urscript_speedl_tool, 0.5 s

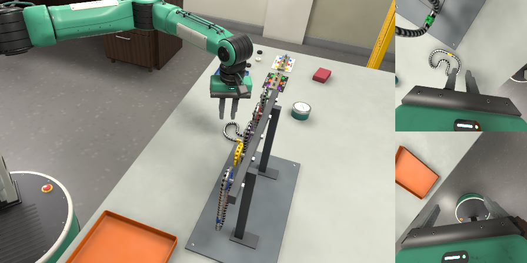R -369 481 361, 0 100 0, -86 0 -51, 110. L 115 614 817, 1 100 0, -100 1 -2, 22. Camera 704, 3 64 77, 100 -5 0

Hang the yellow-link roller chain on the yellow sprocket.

speedl(in_tool([0.000, 0.000, 0.000, 0.00, 0.00, 0.00]), a=5) # right
rq_move(0) # right
speedl(in_tool([-0.010, -0.001, 0.018, -0.01, 0.00, -0.02]), a=5) # left
rq_move(204) # left
